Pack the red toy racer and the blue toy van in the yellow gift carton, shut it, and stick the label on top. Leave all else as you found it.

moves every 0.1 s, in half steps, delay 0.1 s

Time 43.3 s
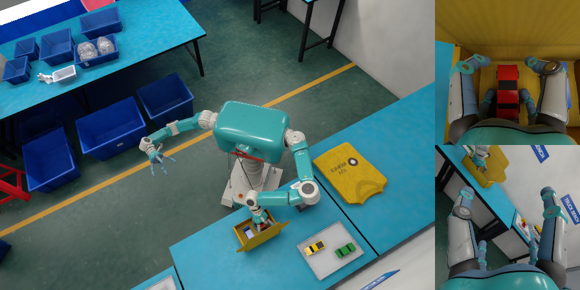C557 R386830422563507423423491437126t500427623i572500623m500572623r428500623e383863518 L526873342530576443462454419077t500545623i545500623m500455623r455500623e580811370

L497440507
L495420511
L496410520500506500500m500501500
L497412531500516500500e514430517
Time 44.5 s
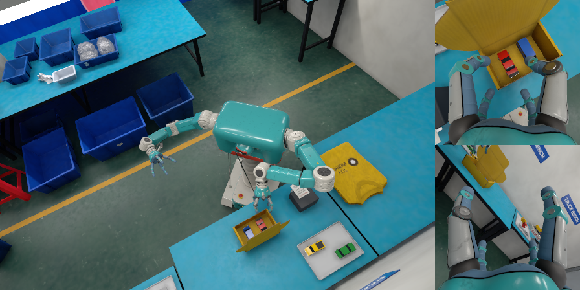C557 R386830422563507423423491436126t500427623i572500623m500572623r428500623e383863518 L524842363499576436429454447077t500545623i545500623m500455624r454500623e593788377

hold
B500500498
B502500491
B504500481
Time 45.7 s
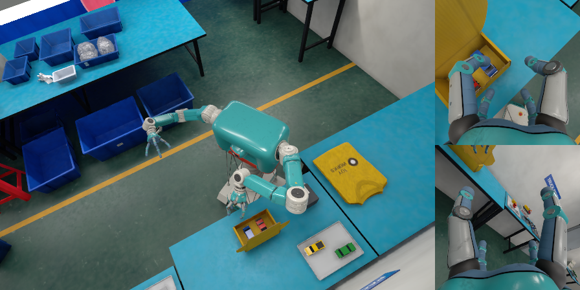C557 R371830457537507407408491463126t500427623i572500623m500572623r428500623e396863546 L485842358480576439416454471077t500545623i545500623m500455624r454500623e559788353

B514487441
B515484441
B515482441
B514480440
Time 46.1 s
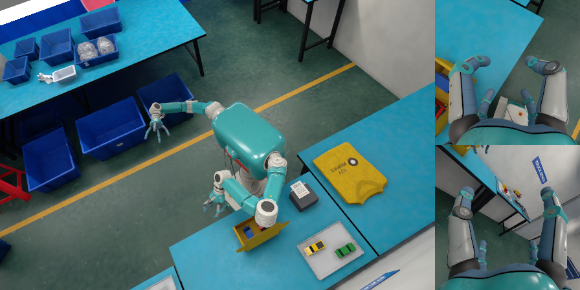C557 R366830484514507401401491485126t500427623i572500623m500572623r428500623e412863565 L454842361466576445411454492077t500545623i545500623m500455624r454500623e524788339

B513478442
B513475445
B512473448
B511471452
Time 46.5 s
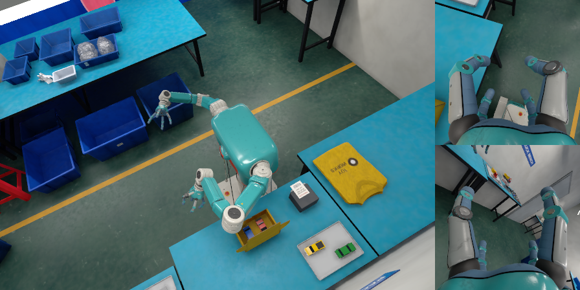C557 R368830511491507401401491509126t500427623i572500623m500572623r428500623e431863579 L424842371454576455412454512077t500545623i545500623m500455624r454500623e488788333

B510468459
B509466466
R498498499 B509464472
B509462479
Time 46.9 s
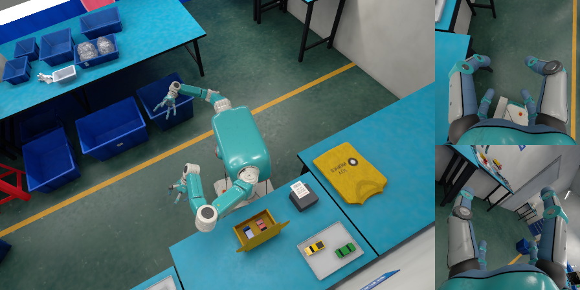C557 R374830531473507404404491527126t500427623i572500623m500572623r428500623e449864587 L404842384447576464416454528077t500545623i545500623m500455624r454500623e458788335

B508461488
B508460495
B507460495
B507459504
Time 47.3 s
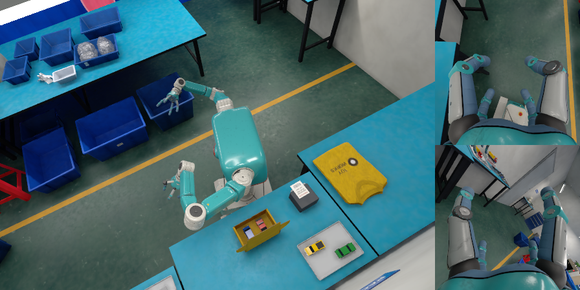C557 R377830539466507406406491534126t500427623i572500623m500572623r428500623e458863590 L397842390444576468418454534077t500545623i545500623m500455624r454500623e445788338

L503498499 B512459507
R503496499 B522459508
B535459516
B546460520
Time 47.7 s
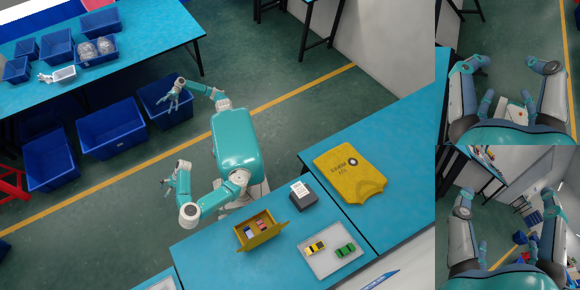C557 R374830541464507407407491536126t500427623i572500623m500572623r428500623e457863590 L391841391443576469419454536077t500545623i545500623m500455624r454500623e438788338

B554462521
B561463521
R500498500 B566464521
B567465522
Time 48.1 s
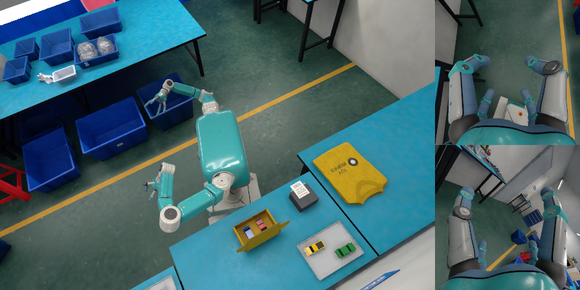C557 R351830537463507407407491536126t500427623i572500623m500572623r428500623e437863587 L367842388443576469419454536077t500545623i545500623m500455624r454500623e416788335

L501498498 B565466522
B560466522
R504496500 B553467522
B544468523
